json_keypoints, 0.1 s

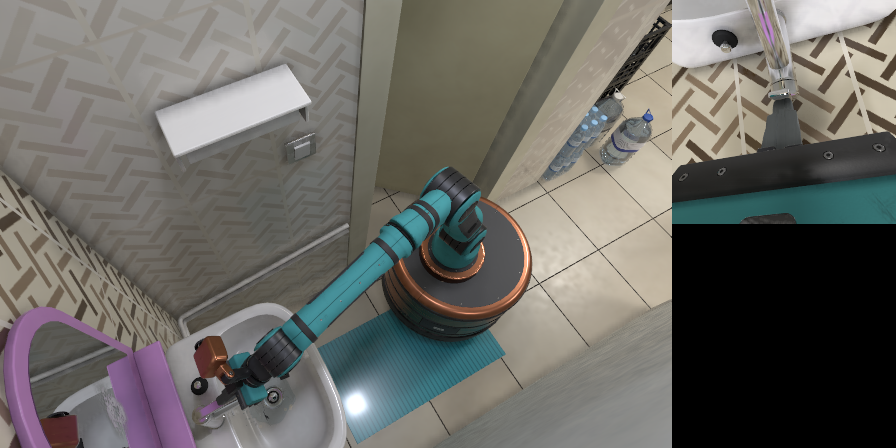R 1004 195 995, 73 1 -68, -1 100 0, 0. Camera 829 424 2103, -22 -41 -88, -88 47 0
{"arm": {"points": [916.5, 194.2, 1077.2, 1004.3, 184.9, 995.3, 1004.1, 204.9, 995.3]}}

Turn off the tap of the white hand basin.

{"arm": {"points": [913.8, 194.0, 1068.3, 1001.5, 184.5, 986.3, 1001.3, 204.9, 986.3]}}
